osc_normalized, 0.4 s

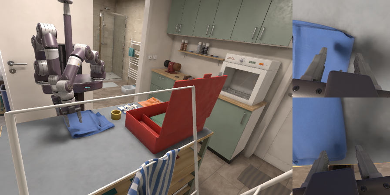R 284 -129 921, 1 13 -99, 1 -99 -13, 58. L 471 -109 934, 14 14 -98, 1 -99 -14, 58. Base. Camera 1290 -288 1462, -70 61 -38, 61 78 13

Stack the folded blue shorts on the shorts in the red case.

[-0.009, 0.054, -0.135, 0.053, 0.001, -0.018, -0.23, 0.035, -0.067, -0.185, 0.048, -0.001, 0.031, -0.23, 0.000, 0.000, 0.000]
